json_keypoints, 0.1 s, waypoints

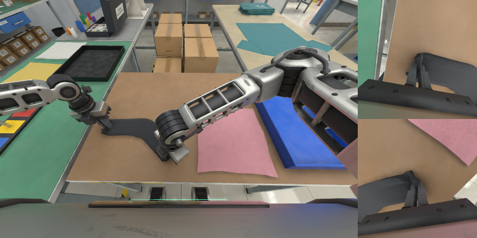R 263 29 815, 8 7 -99, -77 -63 -10, 5. L 381 306 815, 2 -9 -100, 9 -99 9, 7. Base. Head 0 55. Camera 111 0 1248, 57 0 -82, 0 -100 0
{"right": {"points": [254.1, 21.0, 934.3, 272.9, 37.0, 816.2, 253.8, 21.2, 813.6]}, "left": {"points": [379.3, 316.9, 934.4, 382.4, 292.4, 816.2, 380.0, 319.5, 813.6]}, "base": [0.0, 0.0, 0.000], "head": [0.000, 0.960]}

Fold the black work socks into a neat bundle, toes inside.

{"right": {"points": [275.8, 42.6, 964.1, 287.9, 56.7, 845.1, 273.6, 42.8, 843.7]}, "left": {"points": [378.6, 323.6, 934.7, 381.2, 293.9, 817.8, 379.0, 318.8, 814.2]}, "base": [0.1, 0.0, 0.000], "head": [0.008, 0.956]}
